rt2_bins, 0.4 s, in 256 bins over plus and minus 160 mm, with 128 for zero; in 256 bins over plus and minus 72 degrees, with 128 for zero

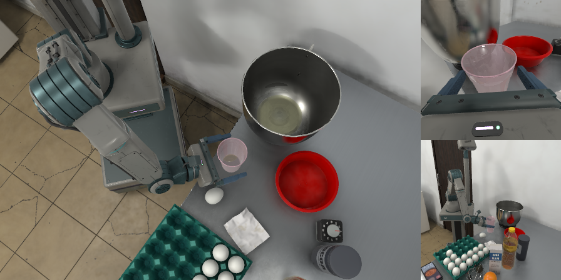R 400 395 86, -13 94 -31, 99 14 0, 110. Camera 623 313 1009, -29 3 -96, 21 98 -4

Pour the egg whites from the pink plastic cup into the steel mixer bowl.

0 136 74 148 128 128 128 0
